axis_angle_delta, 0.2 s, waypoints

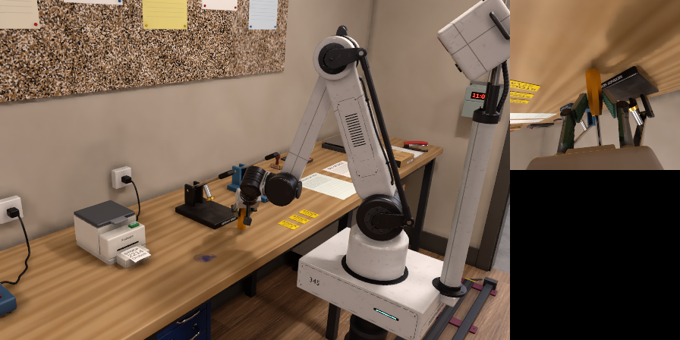R 44 -509 72, -42 -53 -74, 78 -62 0, 30. Base. Camera 1157 442 751, -73 -59 -33, -64 77 4

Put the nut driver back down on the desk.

position: 0.0 0.0 -0.9; rotation: 0.89 -0.08 -0.45 0.6; gripper: 6.8
base: 0.0 0.0 0.0
